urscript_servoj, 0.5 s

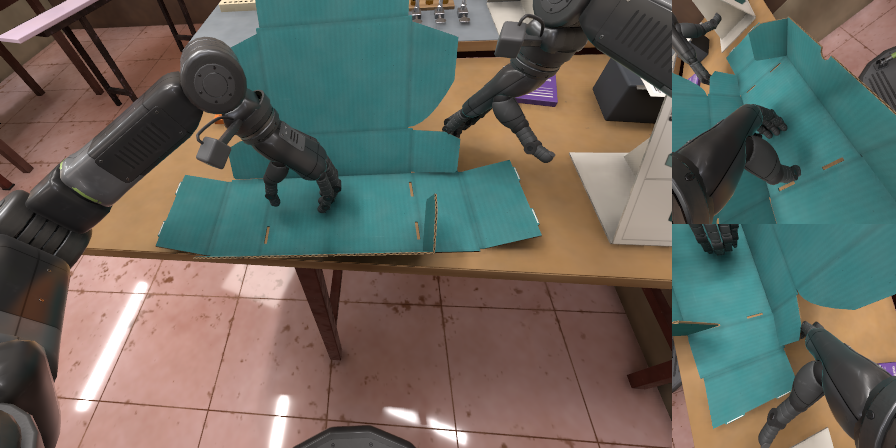R joints 109 6 -90 46 104 -86 -17, 616 -32 836, -34 -31 -89, 44 78 -44, 96, tips 15 -36 106, 20 130 107, 4 130 108, -12 131 104, -31 125 84. L joints 69 55 -43 109 88 -90 -24, 474 238 805, -7 18 -98, -33 92 20, 61, tips 15 -9 124, 21 -84 125, 4 -85 125, -12 -86 121, -28 -87 109. Torso joints 139. Base. Head 21 41. Camera 187 31 1202, 53 27 -80, 35 -93 -8
servoj([1.8965, 0.1118, -1.5747, 0.8036, 1.8110, -1.4992, -0.2887]) # right
rq_move(0) # right
set_thumb([0.015, -0.036, 0.106]) # right
set_index([0.020, 0.130, 0.107]) # right
set_middle([0.004, 0.130, 0.108]) # right
set_ring([-0.012, 0.131, 0.104]) # right
set_little([-0.031, 0.125, 0.084]) # right
servoj([1.2102, 0.9605, -0.7430, 1.9111, 1.5419, -1.5637, -0.4187]) # left
rq_move(94) # left
set_thumb([0.015, -0.009, 0.124]) # left
set_index([0.021, -0.084, 0.125]) # left
set_middle([0.004, -0.085, 0.125]) # left
set_ring([-0.012, -0.086, 0.121]) # left
set_little([-0.028, -0.087, 0.109]) # left
set_torso([0.139])
set_base([0.000, 0.000, 0.0000])
set_head([0.3677, 0.7164])

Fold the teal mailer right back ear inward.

servoj([2.0103, 0.2220, -1.6222, 1.3391, 1.7164, -1.3955, 0.2664]) # right
set_index([0.022, 0.130, 0.107]) # right
set_little([-0.030, 0.125, 0.083]) # right
servoj([1.2090, 0.9591, -0.7573, 1.9103, 1.5253, -1.5761, -0.4179]) # left
rq_move(97) # left
set_thumb([0.015, -0.008, 0.125]) # left
set_index([0.021, -0.083, 0.126]) # left
set_middle([0.003, -0.085, 0.125]) # left
set_base([0.000, 0.000, 0.0002])
set_head([0.3654, 0.7170])
